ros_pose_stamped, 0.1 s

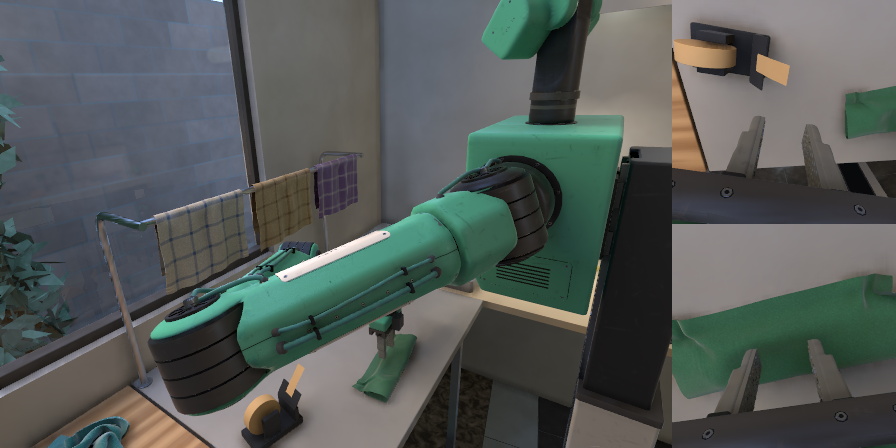R 371 28 56, -1 -1 -100, 8 -100 1, 43. L 433 271 202, 0 -1 -100, -23 -97 1, 35. Base. Camera -40 773 730, 56 -75 -34, -81 -58 -5
right_pose: {position: {x: 0.3712, y: 0.0275, z: 0.0556}, orientation: {x: 0.999, y: 0.039, z: -0.005, w: 0.004}}
right_gripper: {position: 0.0431}
left_pose: {position: {x: 0.4334, y: 0.2712, z: 0.2021}, orientation: {x: 0.993, y: -0.116, z: -0.001, w: 0.003}}
left_gripper: {position: 0.0346}
base: {forward: 0.0000, left: 0.0000, turn_left: 0.000}

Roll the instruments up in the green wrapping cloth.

right_pose: {position: {x: 0.3682, y: 0.0280, z: 0.0452}, orientation: {x: 0.999, y: 0.043, z: -0.006, w: 0.004}}
left_pose: {position: {x: 0.4335, y: 0.2712, z: 0.2020}, orientation: {x: 0.993, y: -0.116, z: -0.001, w: 0.003}}
